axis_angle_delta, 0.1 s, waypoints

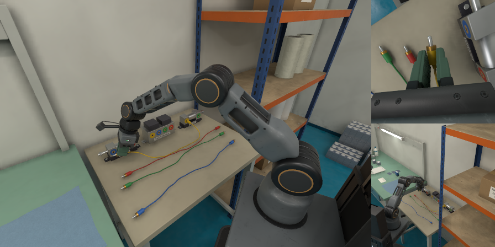R 662 53 883, 26 30 -92, 75 -66 -1, 13. Base. Camera 162 456 1383, 38 -76 -53, -89 -45 -1

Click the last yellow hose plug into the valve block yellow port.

position: -1.2 -0.6 0.2; rotation: -0.03 0.01 -1.00 5.0; gripper: 0.0
base: 0.0 0.0 0.0
